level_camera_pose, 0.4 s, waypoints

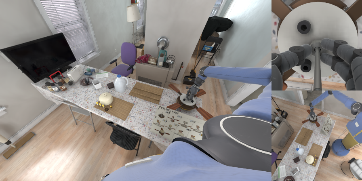R 604 820 674, 0 100 -1, 33 1 94, 15, tips 0 -20 176, 15 17 177, -15 18 177. Base. Head -23 46. Camera 1700, 0 72 70, 100 0 0
R651705419500600499533501594015t500500500i500500500m500500500 B500500500 E500500

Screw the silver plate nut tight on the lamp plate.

R651704419500600499531501595018t500499500i500502500m500502500 E501500
